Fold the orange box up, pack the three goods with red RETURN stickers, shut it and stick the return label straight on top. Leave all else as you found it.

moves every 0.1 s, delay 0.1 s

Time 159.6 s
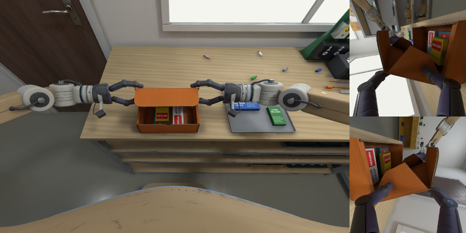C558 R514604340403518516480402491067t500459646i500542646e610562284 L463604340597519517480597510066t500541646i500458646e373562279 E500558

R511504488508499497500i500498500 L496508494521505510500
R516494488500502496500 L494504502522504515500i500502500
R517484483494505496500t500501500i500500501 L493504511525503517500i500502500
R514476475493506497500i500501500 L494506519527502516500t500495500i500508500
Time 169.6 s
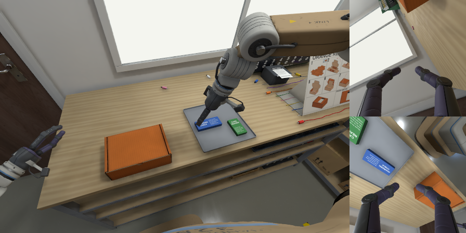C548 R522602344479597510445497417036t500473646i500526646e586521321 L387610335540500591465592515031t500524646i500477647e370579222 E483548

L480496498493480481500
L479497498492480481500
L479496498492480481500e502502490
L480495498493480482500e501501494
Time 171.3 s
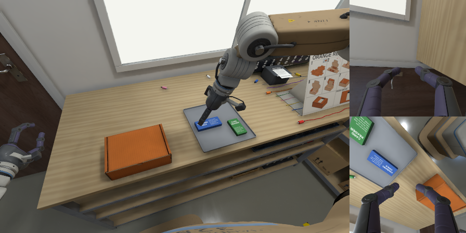C548 R523602345482598512445500416036t500473646i500526646e585520321 L368609335489514598517598488031t500524646i500477647e372582212 E483548

B500489492
L502498500 B501478485
B501468478
B501458471
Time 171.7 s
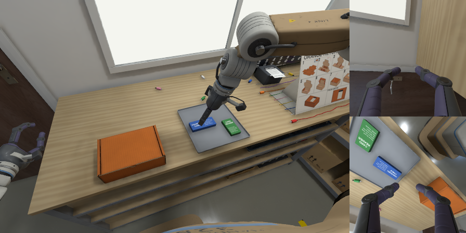C548 R524602345482598512445500416036t500473646i500526646e584520321 L369609335489514598517598488031t500524646i500477647e372583211 E483548

B501448465
B501442460
B500437457
B500435456
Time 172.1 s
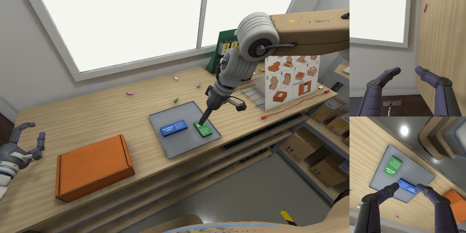C548 R524603345482598512445500416036t500473646i500526646e581520321 L369609335489514598517598488031t500524646i500477647e369583208 E483548

B500434455
B500437457
B500440459
B501447464
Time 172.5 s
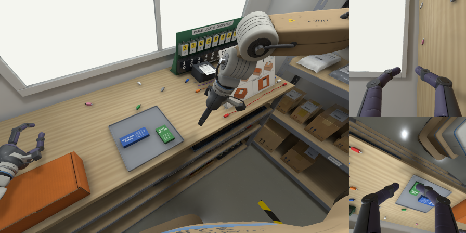C548 R523603345482598512445500416036t500473646i500526646e580520320 L368609334489514598517598488031t500524646i500477647e369582208 E483548

B501454468
B500463474
B500475482
B501486490
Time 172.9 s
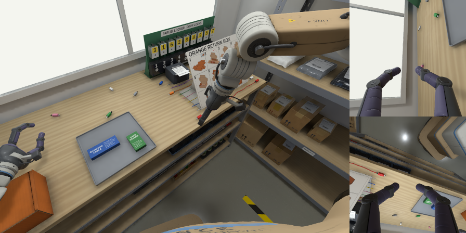C548 R523603345481598512445500416036t500473646i500526646e582520320 L368609334489514598517598488031t500524646i500477647e369582210 E483548

B502493496
B505492494
B511484486
B517475477
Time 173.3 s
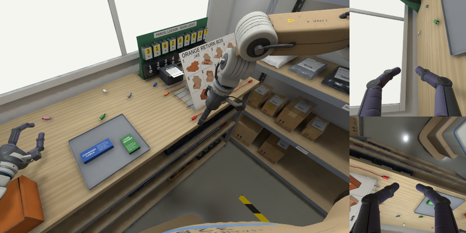C548 R523602345482598512446500416036t500473646i500526646e585520321 L369609335489514598517598488031t500524646i500477647e372583211 E483548

B522466469
B527459464
B531453459
B533449454
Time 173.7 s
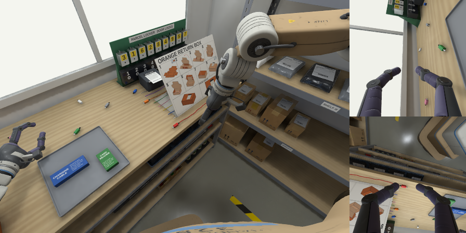C548 R524603345482598512445500416036t500473646i500526646e582520320 L369609335489514598517598488031t500524646i500477647e371583208 E483548

B534445451
B535445451
B535445451
B533447454
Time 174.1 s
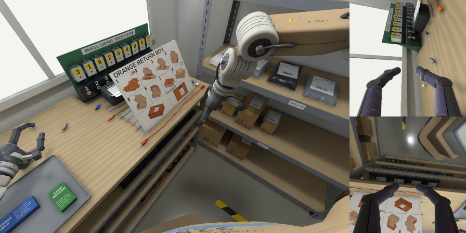C548 R523603345482598512445500416036t500473646i500526646e581520319 L369609335489514598517598488031t500524646i500477647e370583206 E483548

B531452458
B528456461
B523464467
B519472475
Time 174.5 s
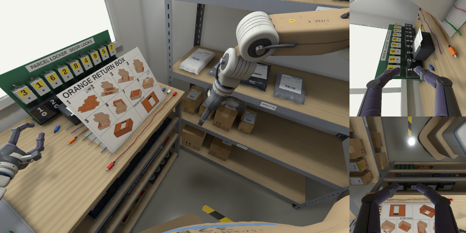C548 R523603344481598512445500416036t500473646i500526646e582520319 L368609334489514598517598488031t500524646i500477647e370582207 E483548

B514480482
B507489490
hold
hold
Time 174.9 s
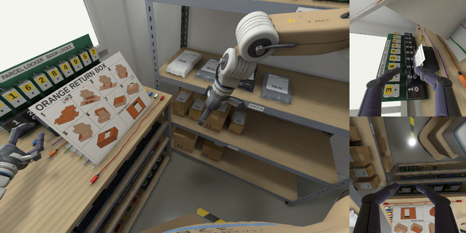C548 R523603344481598512445500416036t500473646i500526646e584520320 L368609334489514598517598488031t500524646i500477647e371582210 E483548

hold
hold
hold
hold
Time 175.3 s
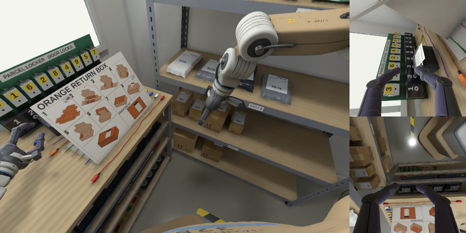C548 R523602345482598512445500416036t500473646i500526646e585520321 L368609335489514598517598488031t500524646i500477647e372582212 E483548

hold
hold
L502505503501500501500t500495500i500505500
L503513509502499502500
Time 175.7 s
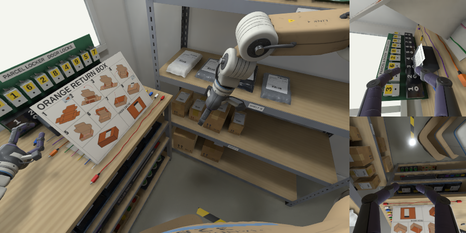C548 R523602345482598512445500416036t500473646i500526646e585520321 L368609335489514598517598488030t500524646i500477647e372583212 E483548

L505523516503499504500t500495500
L507531522503498505500t500496499i500506498
L509528525503498504500t500499500i500501500
L510521527502499503500
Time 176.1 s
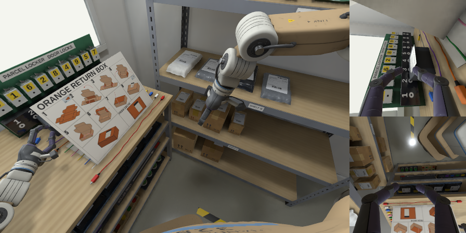C548 R523603345482598512445500416036t500473646i500526646e585520321 L371621343486509599512599493018t500518646i500483646e380590220 E483548

L508512526
L505505524t500496500i500504500
L502501521t500495500i500505500
L500499517t500495500i500505500
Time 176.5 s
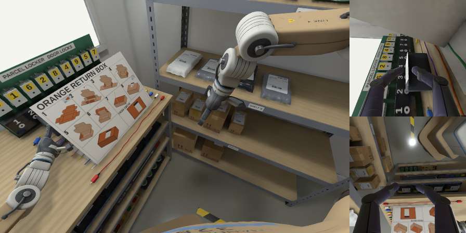C548 R523603345482598512445500416036t500473646i500526646e585520320 L373626355486507599509599494015t500516646i500484647e389594234 E483548

L500498510499500499500t500495500i500505500
L500498506t500495500i500505500
Lt500495500i500505500
Lt500495500i500505500
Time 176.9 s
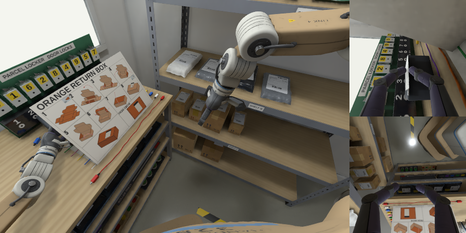C548 R523603345482598512445500416036t500473646i500526646e585520320 L373626359486508599510599494003t500510646i500490647e392593241 E483548

Lt500496500i500505500
Lt500497499i500505498
Lt500493496i500512494
Lt500488493i500518489
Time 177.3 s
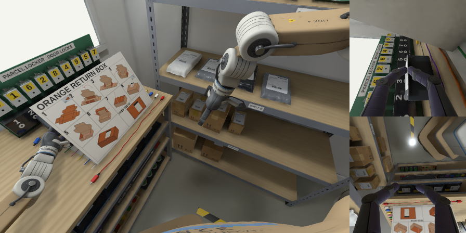C548 R523602345482598512445500416036t500473646i500526646e585520320 L373626359486508599510599493000t500507646i500493647e392593241 E483548

L502496498501500502500i500518490
L503494496502500503500t500488494i500518491
L506489494503500505500
L507484492505500508500
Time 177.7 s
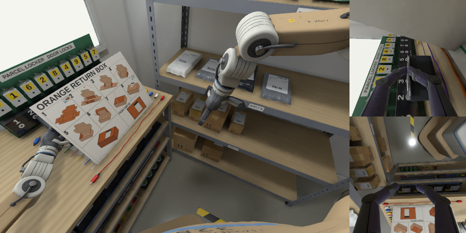C548 R523603345482598512445500416036t500473646i500526646e585520320 L374625359486506599507600495000t500506645i500494646e392593240 E483548

L501481489506500509500
L494481486506500509500
L486481477504500506500
L480483468502500502500
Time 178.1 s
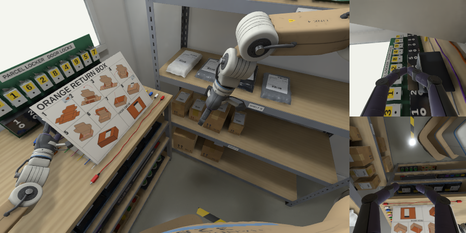C548 R523603345482598512445500416036t500473646i500526646e585520320 L372617354485496599495600503000t500506645i500494646e390594235 E483548

L477485462500500499500e473489465
L478486459499500498500e473485463
L483486455499500497500e476483460
L490485452499500497500
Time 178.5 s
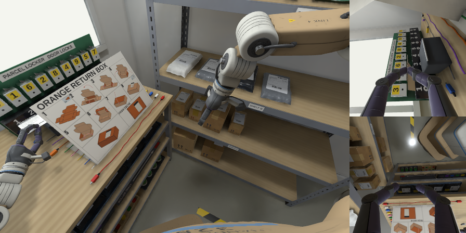C548 R523602345482598512445500416036t500473646i500526646e585520321 L363611337485498599496600502000t500506645i500494646e378589219 E483548

L498484453500501498500
L503485455500501498500
L505489466500500499500
L504492478
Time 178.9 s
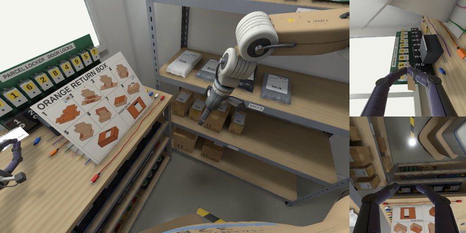C548 R523602345482598512445500416036t500473646i500526646e585520321 L362605318486500599500600500000t500506645i500494646e370579201 E483548

L502495489
L501498496500500500500
hold
hold
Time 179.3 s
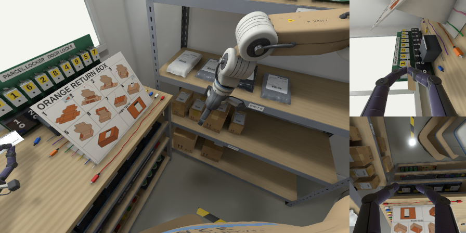C548 R523602345482598512445500416036t500473646i500526646e585520321 L363604314486500599500600500000t500506645i500494646e369576197 E483548

hold
B497503503
B492510508
B487517514
B482523520
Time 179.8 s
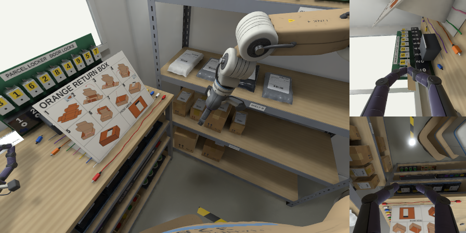C548 R523603345481598512445500416036t500473646i500526646e584520320 L362604313485500599500600500000t500506645i500494646e368575195 E483548

B477529525
B472534529
B468538533
B465541536
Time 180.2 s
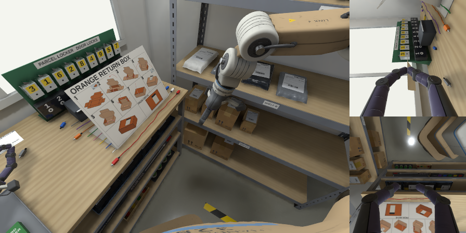C548 R523602345482598512445500416036t500473646i500526646e585520320 L363604313485500599500600500000t500506645i500494646e368575196 E483548

B463543538
B462545540
B462546540
B463545538
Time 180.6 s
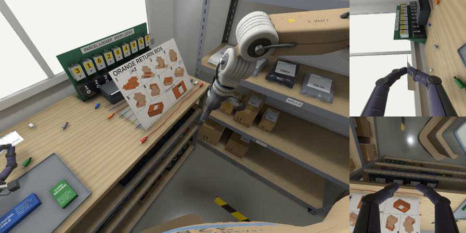C548 R523602345482598512445500416036t500473646i500526646e585520320 L363604314486500599500600500000t500506645i500494646e368575196 E483548

B465542537
B468539534
B471535531
B474531527
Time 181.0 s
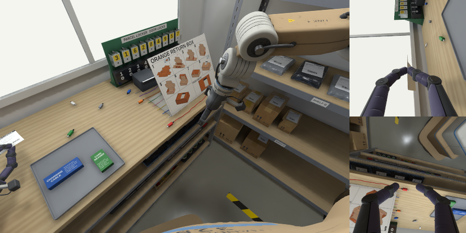C548 R523602345482598512446500416036t500473646i500526646e586520321 L363604314486500599500600500000t500506645i500494646e369576197 E483548

B479526522
B484519516
B490512511
B496506505
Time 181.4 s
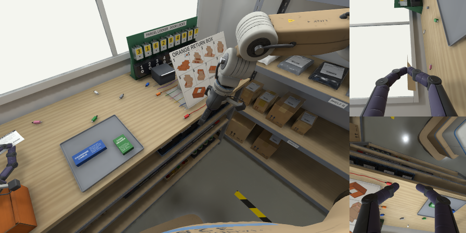C548 R524602346482598512445500416036t500473646i500526646e586520322 L363604314486500599500600500000t500506645i500494646e369576198 E483548

B499505503
B498510506
B496518511
B494527517
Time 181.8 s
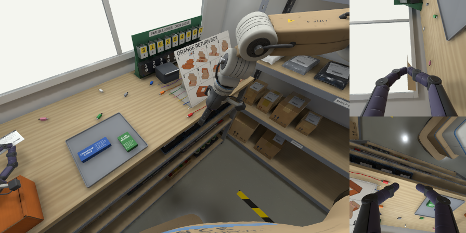C548 R523603345481598512445499416036t500473646i500526646e584520320 L362604314486500599500600499000t500506645i500494646e368576196 E483548

B493534521
B492541525
B490548530
B488553534
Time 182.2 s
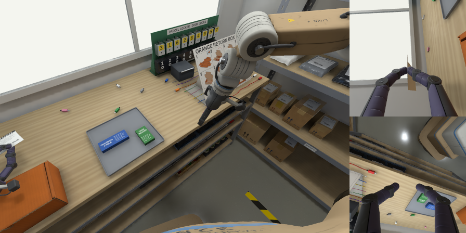C548 R523602345482598512446500416036t500473646i500526646e585520321 L362604314485500599500600500000t500506645i500494646e368576196 E483548

B487556535
B487559537
B487561538
B486560538
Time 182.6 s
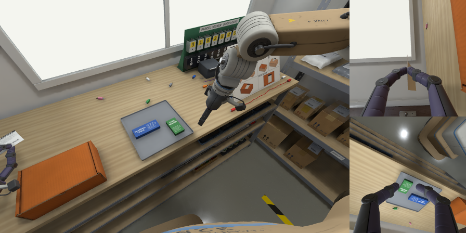C548 R523602345482598512445500416036t500473646i500526646e585520321 L363604314486500599500600500000t500506645i500494646e368575196 E483548

B486559537
B488556535
B489553533
B489547529
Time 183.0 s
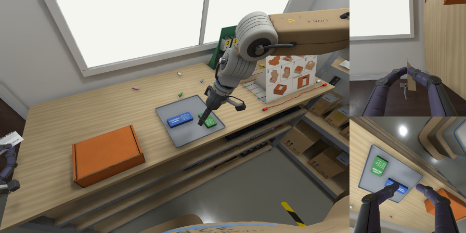C548 R523602345482598512445500416036t500473646i500526646e585520321 L363604314486500599500600500000t500506645i500494646e369575197 E483548

B491542526
B493535522
B494529518
B495520513
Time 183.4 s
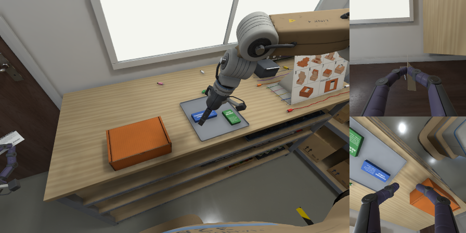C548 R524602345482598512445500416036t500473646i500526646e586520321 L363604314486500599500600500000t500506645i500494646e369576197 E483548

B498511507
L503497500
hold
hold
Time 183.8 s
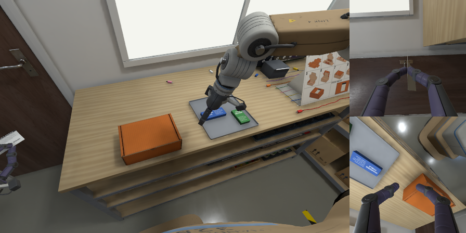C548 R524602345482598512445500416036t500473646i500526646e586520321 L363604314486500599500600500000t500506645i500494646e369576197 E483548

hold
hold
hold
hold
